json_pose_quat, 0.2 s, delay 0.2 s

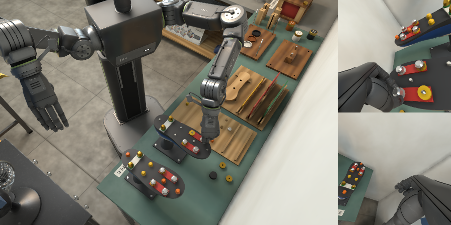R 434 -368 476, 0 0 -100, 100 0 0, 81, tips 13 -10 103, 18 89 104, 3 90 105, -11 90 102, -24 88 86. L 599 32 198, -2 2 -100, -83 56 3, 5, tips 12 -28 104, 13 -53 105, 6 -38 53, -8 -36 47, -18 -35 43. Base. Camera 891 -315 1015, -47 30 -83, 52 85 2
{"right": {"position": [0.434, -0.368, 0.476], "rotation": [0.002, -0.707, -0.707, 0.000], "gripper": 0.081, "thumb": [0.013, -0.010, 0.103], "index": [0.018, 0.089, 0.104], "middle": [0.003, 0.090, 0.105], "ring": [-0.011, 0.090, 0.102], "little": [-0.024, 0.088, 0.086]}, "left": {"position": [0.599, 0.032, 0.198], "rotation": [0.003, 0.471, -0.882, -0.014], "gripper": 0.005, "thumb": [0.012, -0.028, 0.104], "index": [0.013, -0.053, 0.105], "middle": [0.006, -0.038, 0.053], "ring": [-0.008, -0.036, 0.047], "little": [-0.018, -0.035, 0.043]}, "base": [0.000, 0.000, 0.000]}

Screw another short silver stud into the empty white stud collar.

{"left": {"position": [0.600, 0.031, 0.198], "rotation": [0.002, 0.034, -0.999, 0.000], "gripper": 0.000, "thumb": [0.013, -0.038, 0.101], "index": [0.016, -0.037, 0.100]}}
